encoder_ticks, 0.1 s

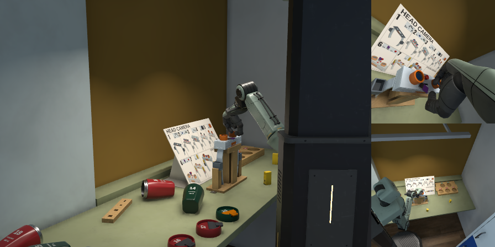R joints -36 -2 134 -17 -88 -6, 479 210 1021, 25 -19 -95, 86 50 13, 11, tips 22 35 129, 23 78 130, 8 52 89, -13 48 79. Torso joints 720. Base. Camera -1144 350 1327, 99 5 -16, 5 -100 -1
1642,2028,3578,1849,1042,1984,11,22,35,129,23,78,130,8,52,89,-13,48,79,720,0,0,2048

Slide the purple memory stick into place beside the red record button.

1641,2040,3598,1849,1009,1974,11,22,35,129,23,77,130,7,52,89,-13,48,79,720,0,0,2048
